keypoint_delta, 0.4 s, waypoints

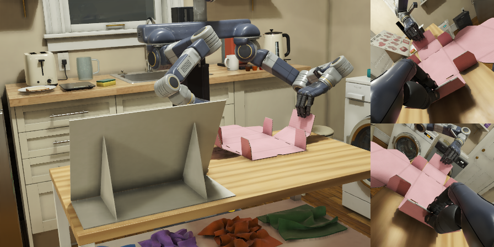R 65 396 1580, 19 97 17, 90 -25 36, 0, tips 15 37 124, 22 50 126, 4 51 125, -12 51 122, -28 51 109. L 433 395 1729, -26 96 -1, 90 25 37, 0, tips 15 -37 125, 21 -50 126, 3 -51 124, -12 -51 122, -29 -50 109. Base. Camera 494, -1 23 97, 100 5 0

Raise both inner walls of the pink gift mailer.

R500500500489502496511496504t500491500i499511500m500510500r500511500l500510500 L500500500511503505489497495t500509499i500488499m498490500r500490500l500488500 B500500500
